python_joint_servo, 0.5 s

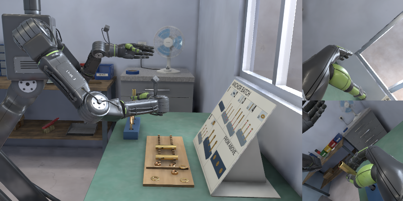R joints 37 19 -39 66 120 -73 -5, 442 11 144, -70 70 -14, 70 71 0, 12, tips 15 33 124, 24 60 125, 6 60 126, -10 43 56, -22 42 51. L joints 33 29 -44 135 -18 -75 135, 505 75 355, 73 -67 -10, -68 -73 -5, 96, tips 15 12 123, 21 -106 124, 4 -106 125, -13 -107 122, -28 -104 102. Torso joints 440. Base. Camera 186 -1312 441, 24 94 -23, 97 -24 2
right.servo_j([0.643, 0.334, -0.688, 1.154, 2.087, -1.279, -0.088])
right.gripper.move(0.012)
right.move_thumb(0.015, 0.033, 0.124)
right.move_index(0.024, 0.060, 0.125)
right.move_middle(0.006, 0.060, 0.126)
right.move_ring(-0.010, 0.043, 0.056)
right.move_little(-0.022, 0.042, 0.051)
left.servo_j([0.583, 0.500, -0.772, 2.356, -0.314, -1.308, 2.354])
left.gripper.move(0.096)
left.move_thumb(0.015, 0.012, 0.123)
left.move_index(0.021, -0.106, 0.124)
left.move_middle(0.004, -0.106, 0.125)
left.move_ring(-0.013, -0.107, 0.122)
left.move_little(-0.028, -0.104, 0.102)
torso.move(0.440)
base.move(0.000, 0.000, 0.000)

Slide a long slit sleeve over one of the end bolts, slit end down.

right.servo_j([0.635, 0.307, -0.698, 1.064, 2.093, -1.298, -0.170])
right.gripper.move(0.000)
right.move_thumb(0.017, 0.053, 0.117)
right.move_index(0.022, 0.052, 0.122)
right.move_middle(0.005, 0.049, 0.121)
left.servo_j([0.585, 0.500, -0.772, 2.356, -0.312, -1.309, 2.353])
